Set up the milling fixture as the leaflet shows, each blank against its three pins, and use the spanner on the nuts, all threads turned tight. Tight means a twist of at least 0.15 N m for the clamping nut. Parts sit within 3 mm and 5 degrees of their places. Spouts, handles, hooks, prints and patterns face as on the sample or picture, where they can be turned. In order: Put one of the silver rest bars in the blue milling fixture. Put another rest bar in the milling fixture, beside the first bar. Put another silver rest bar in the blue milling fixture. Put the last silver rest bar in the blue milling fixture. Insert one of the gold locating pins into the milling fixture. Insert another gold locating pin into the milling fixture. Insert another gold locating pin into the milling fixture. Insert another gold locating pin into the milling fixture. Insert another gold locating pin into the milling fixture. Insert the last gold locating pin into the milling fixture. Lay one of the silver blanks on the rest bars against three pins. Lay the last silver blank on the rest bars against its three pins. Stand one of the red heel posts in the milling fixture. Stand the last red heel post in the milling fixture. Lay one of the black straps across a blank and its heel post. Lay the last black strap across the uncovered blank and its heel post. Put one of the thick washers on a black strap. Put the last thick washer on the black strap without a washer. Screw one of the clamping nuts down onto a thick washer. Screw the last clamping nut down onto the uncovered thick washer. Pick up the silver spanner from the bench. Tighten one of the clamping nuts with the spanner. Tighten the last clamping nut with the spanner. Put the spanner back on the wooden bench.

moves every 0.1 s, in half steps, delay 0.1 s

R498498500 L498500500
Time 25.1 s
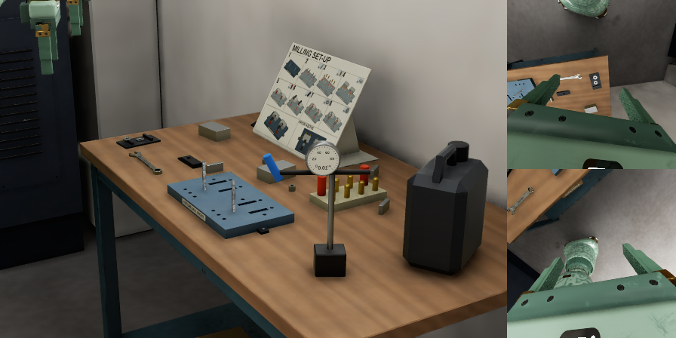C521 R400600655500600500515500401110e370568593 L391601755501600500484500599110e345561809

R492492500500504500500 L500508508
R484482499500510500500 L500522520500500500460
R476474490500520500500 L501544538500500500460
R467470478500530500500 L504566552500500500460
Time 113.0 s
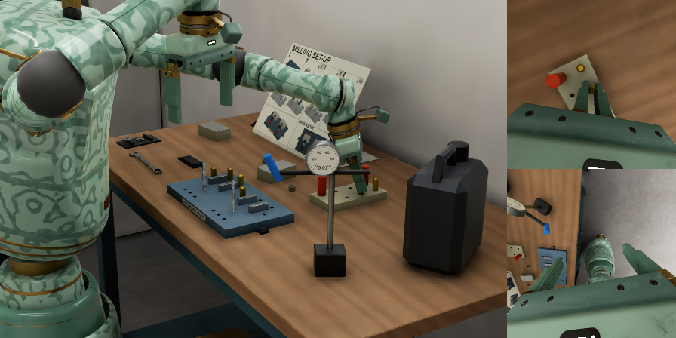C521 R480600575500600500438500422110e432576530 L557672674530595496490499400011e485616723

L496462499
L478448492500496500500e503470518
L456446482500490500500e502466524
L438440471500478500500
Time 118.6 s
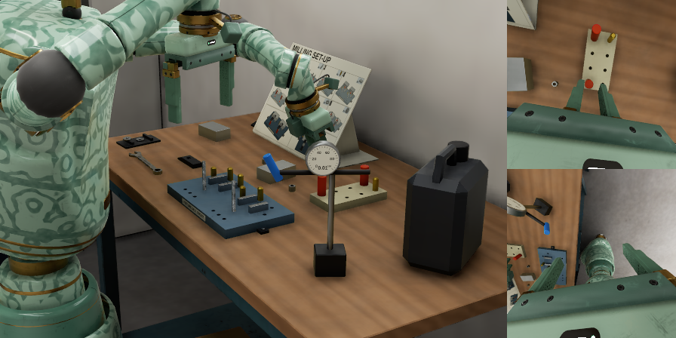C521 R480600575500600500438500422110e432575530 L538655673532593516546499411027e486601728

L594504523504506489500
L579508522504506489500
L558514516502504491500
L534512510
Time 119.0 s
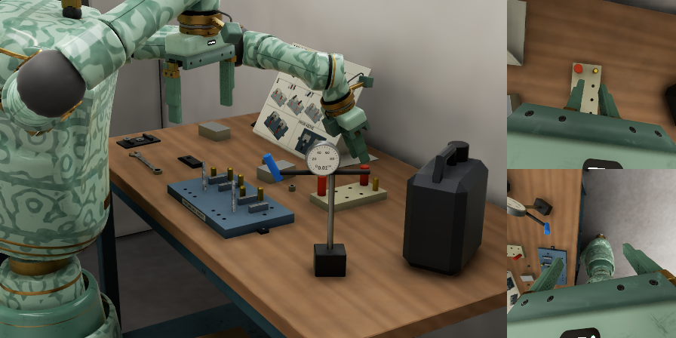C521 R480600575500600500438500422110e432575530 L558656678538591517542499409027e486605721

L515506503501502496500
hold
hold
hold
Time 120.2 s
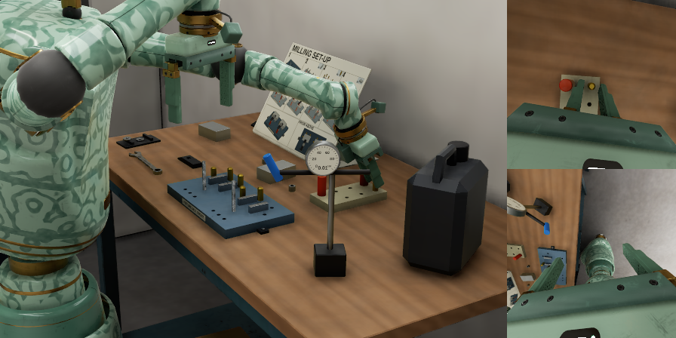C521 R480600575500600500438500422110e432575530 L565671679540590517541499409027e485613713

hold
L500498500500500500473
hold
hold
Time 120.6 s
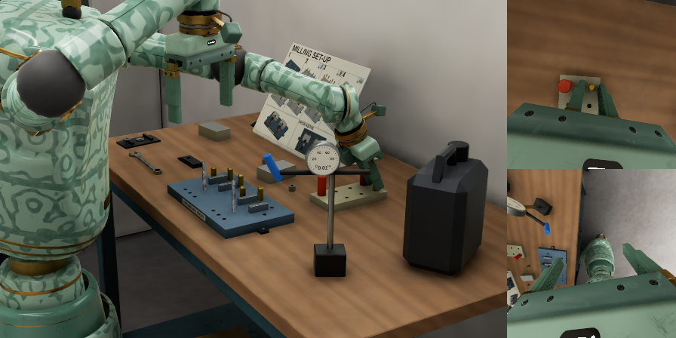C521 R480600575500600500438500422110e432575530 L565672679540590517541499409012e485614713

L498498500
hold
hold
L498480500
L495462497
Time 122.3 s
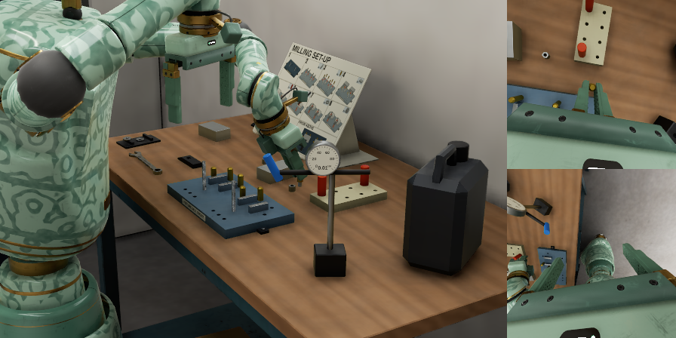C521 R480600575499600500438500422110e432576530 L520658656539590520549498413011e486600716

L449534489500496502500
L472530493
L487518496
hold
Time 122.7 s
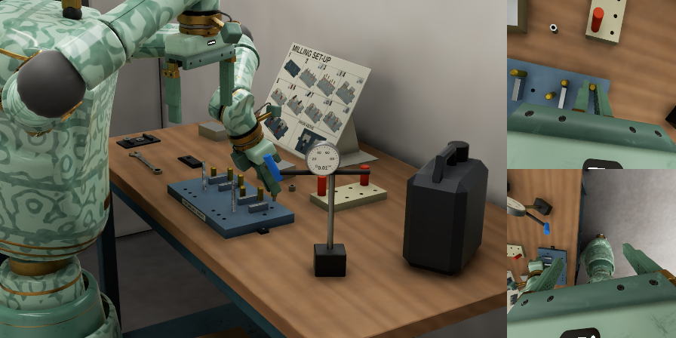C521 R480600575499600500438500422110e432576530 L509665653538590522552499414011e486601712

hold
hold
L498506502
L498512502
L498512502
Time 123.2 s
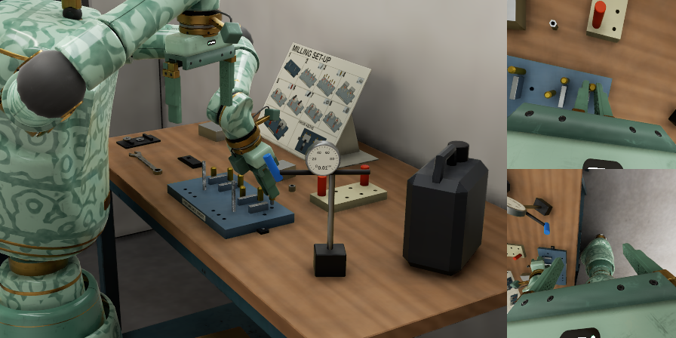C521 R480600575500600500438500422110e432576530 L508667653538590522551499414011e486602712

L498510500502500498500
L498510500
L498512500
L500520500
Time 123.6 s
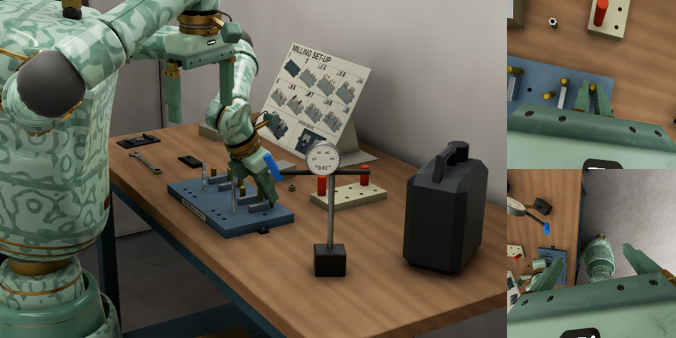C521 R480600575500600500438500422110e432576530 L508669654539589523551499414011e486603712

L500526500
L502530502498500502500
L503532504
hold
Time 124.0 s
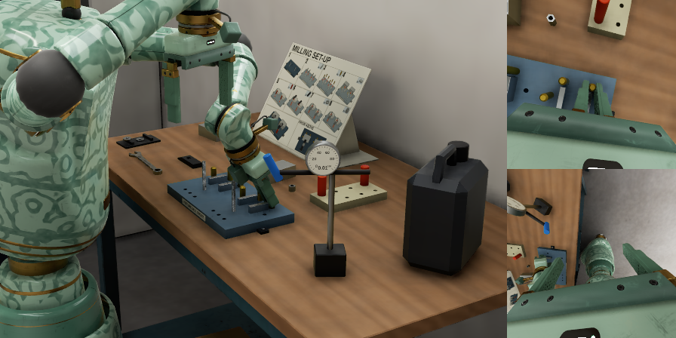C521 R479600575500600500438500422110e432576530 L508671654539589523551499414011e486605711

hold
hold
hold
L502518502
L500510500
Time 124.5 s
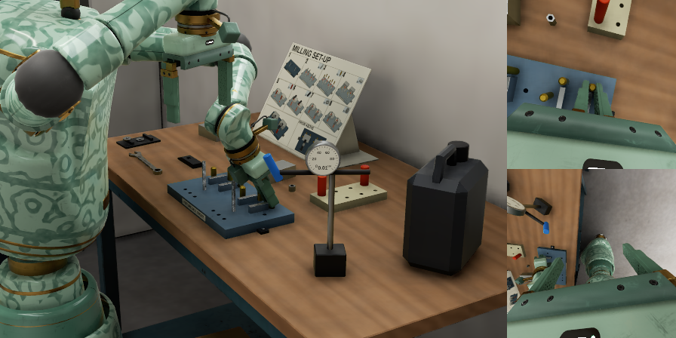C521 R479600575500600500438500422110e432576530 L508671654540589522551499414011e486605712

L498504500
L498498500
hold
hold
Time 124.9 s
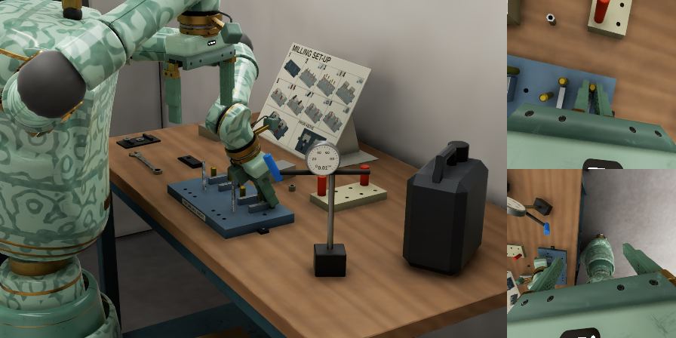C521 R480600575499600500438500422110e432576530 L508671654539590522551499414011e486605712

L498498498500500500510
hold
hold
hold
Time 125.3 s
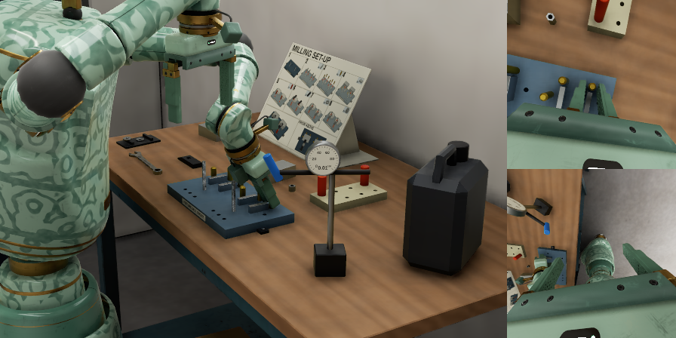C521 R480600575500600500438500422110e432576530 L508671653538590522551499414021e486605712

L500496502
L500480502
L499462504
L498456521
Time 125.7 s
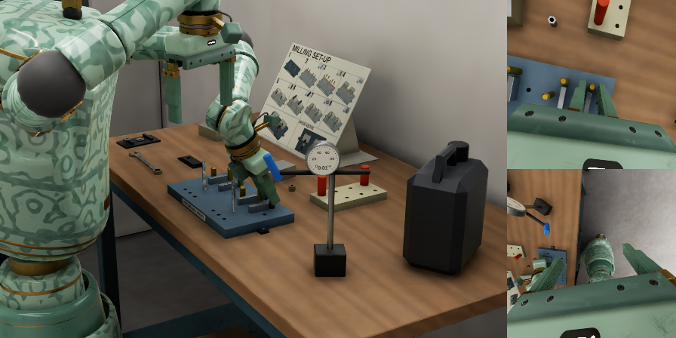C521 R480600575500600500438500422110e432576530 L508668654539590522551499414021e486604712

L500460545
L500472577502496498500
L500482598503490495540
L496490607505488493540
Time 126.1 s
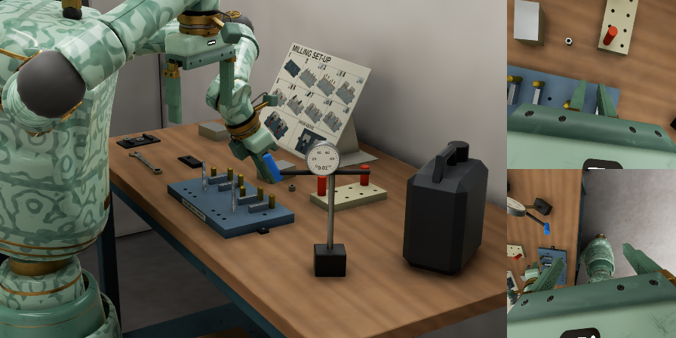C521 R480600575500600501438500422110e432576530 L508661665539589523553499415022e486597721

L494496609507488493532
L494504611507490493500
L496510611507490495500
L500514606507488495500
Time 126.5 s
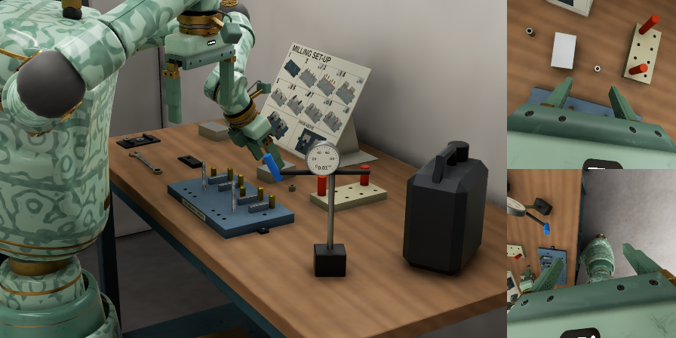C521 R480600575500600501438500422110e432576530 L507661688542586529559498419068e484593739

L502514597507488493500
L502516575505492495500
L501518551504496497500
L501512526
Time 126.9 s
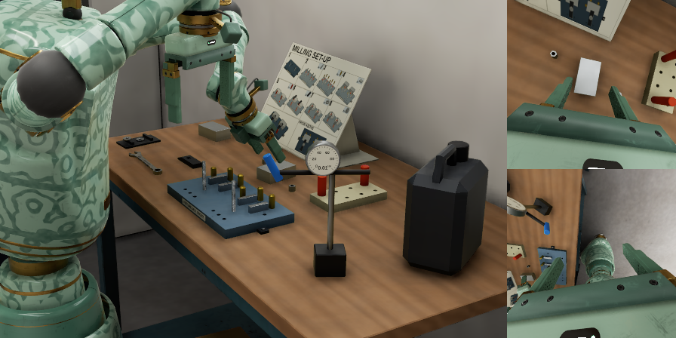C521 R480600575500600501438500422110e432576530 L508664706543583535564499423068e479594754

hold
hold
hold
L504512501
L511526504
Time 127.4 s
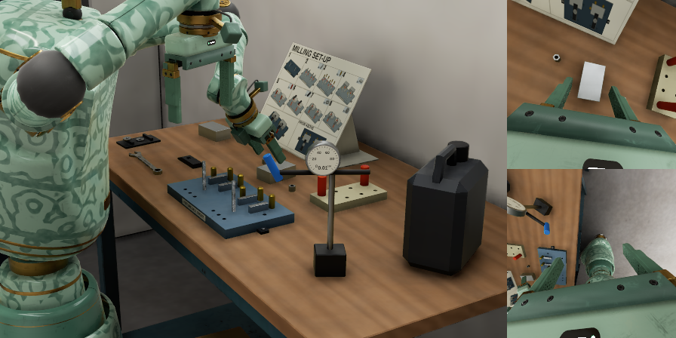C521 R480600575500600500438500422110e432576530 L508665708544583536565499424068e477596756

L511536506500500498500
L510536508
L507534507
L505528505
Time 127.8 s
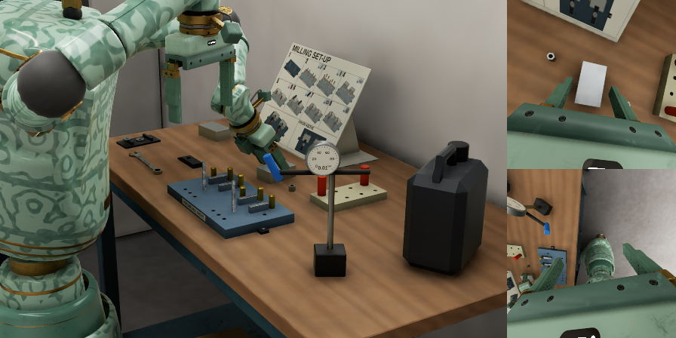C521 R480600575500600500438500422110e432576530 L510672709544582536565498424068e478601757

L502516502500500500500
hold
hold
L500498500500500500460
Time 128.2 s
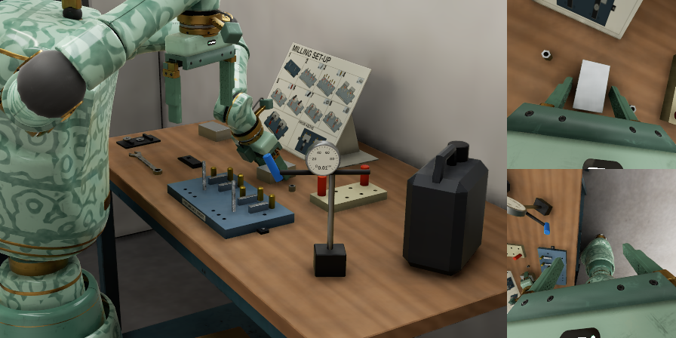C521 R480600575500600500438500422110e432576530 L511676710544582536565499424068e478604757

L500498500500500500460
L498498500500500500460
L498498500500500500490
L498498500500500500490
L500498500500500500490
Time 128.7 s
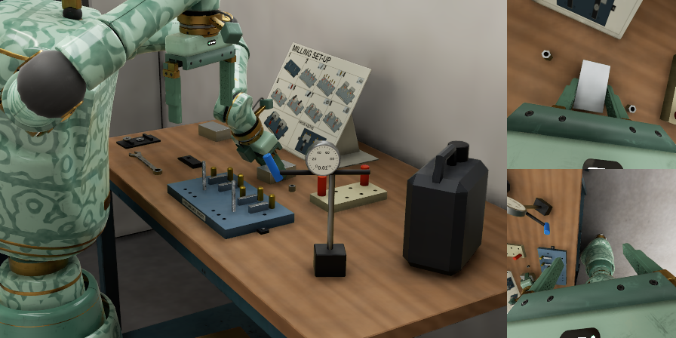C521 R480600575500600500438500422110e432576530 L511676710544582536565499424047e478604757

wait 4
L497484496500502500500
L499468492500508500500
L498462480500520498500
L494464467500530498500
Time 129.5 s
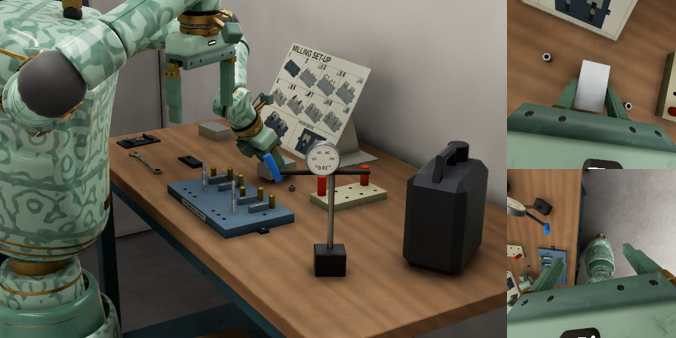C521 R480600575499600500438500422110e432576530 L511672709545582534562499421047e477602757

L493466461502536500500
L492466459502538500500
L492468459500538500500
L490470459500538498500
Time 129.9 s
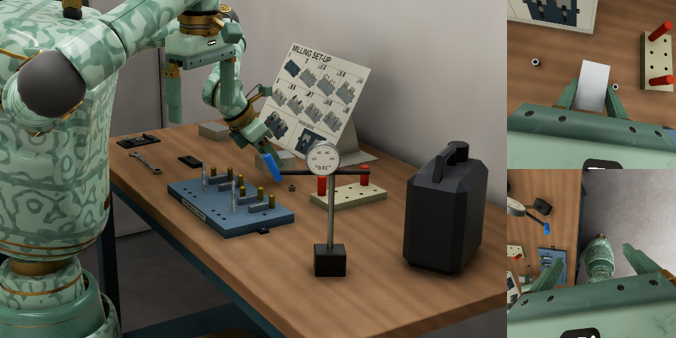C521 R480600575499600500438500422110e432576530 L510666701553582522539499408047e477599758

L492470459500536498500
L490470457500536500500
L490470457500538500500
L488472458500538498500
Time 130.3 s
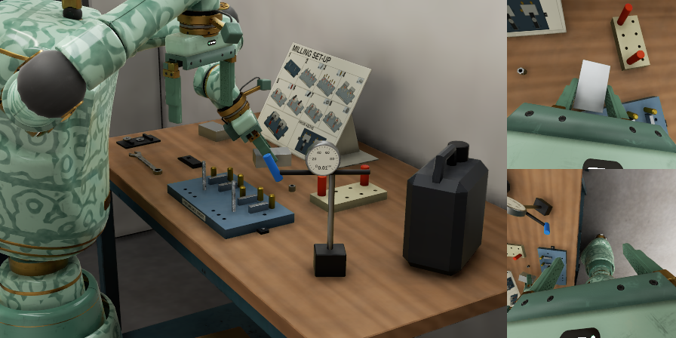C521 R480600575499600500438500422110e432576530 L508660692557582507513499401047e477598758

L488474458500538498500
L488474458500538500500
L486474456500538500500
L485476454500536500500
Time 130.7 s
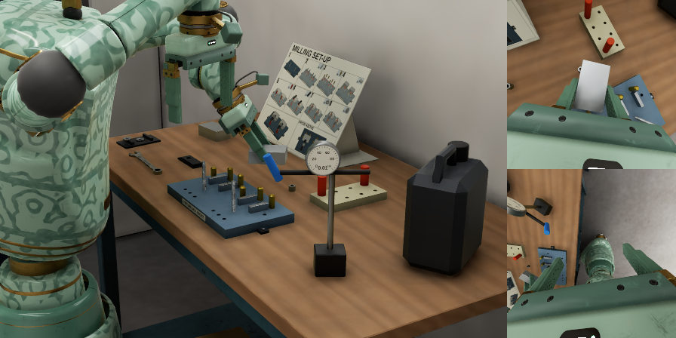C521 R480600575499600500438500422110e432576530 L506655683557582491485499401047e476598759

L485480454500536498500
L485482454500538498500
L483486452500538500500
L485490452498536500500
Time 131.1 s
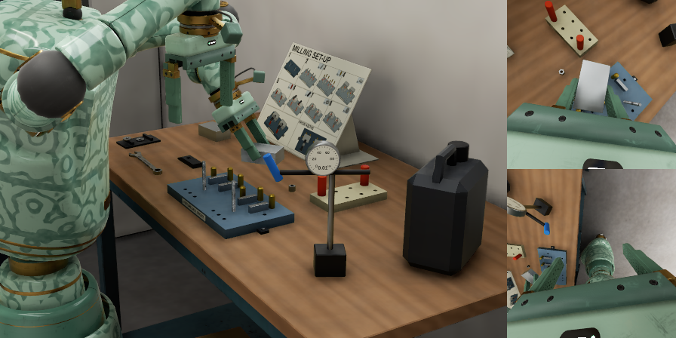C521 R480600575499600500438500422110e432576530 L503652673552582476458500409047e477598758

L487498452498538500500
L487504452500538498500
L489512455500538498500
L490520457500536500500
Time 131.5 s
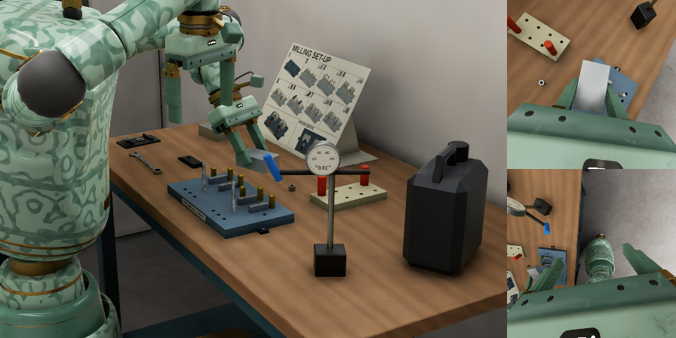C521 R480600575499600500438500422110e432576530 L500652662544582463435500424047e478600755

L491528465500536500500
L493532473500536500500
L495528485498528500500
L497522494498520498500
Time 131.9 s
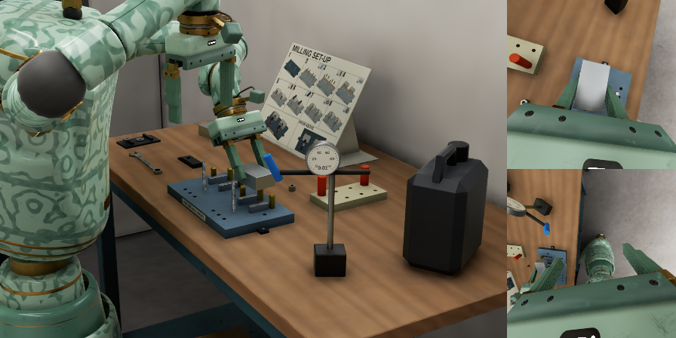C521 R480600575500600500438500422110e432576530 L499658655533582453418500443047e479606753

L498512498
L498502500
hold
hold
L496506499500500502500
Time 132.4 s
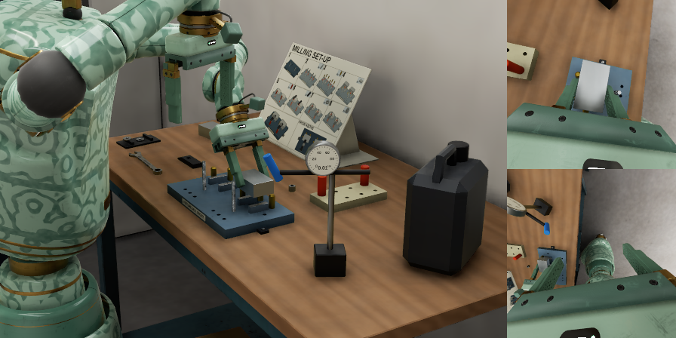C521 R480600575500600500438500422110e432576530 L499661655530581450414500449047e478609754

L493516495
L495522497
L498520498
L498514502
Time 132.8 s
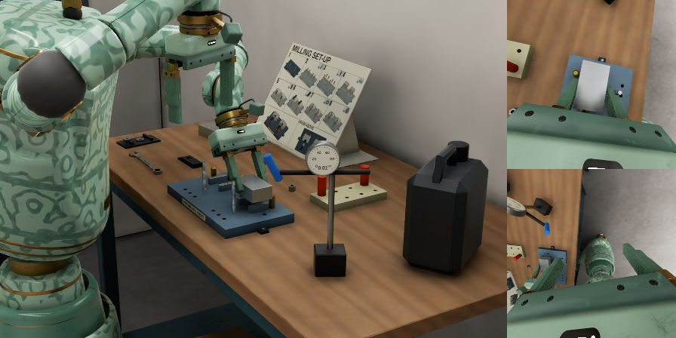C521 R480600575499600500438500422110e432576530 L498664654529582451414500448047e479611753

L498508502
L499502504
L499498506
L499498504
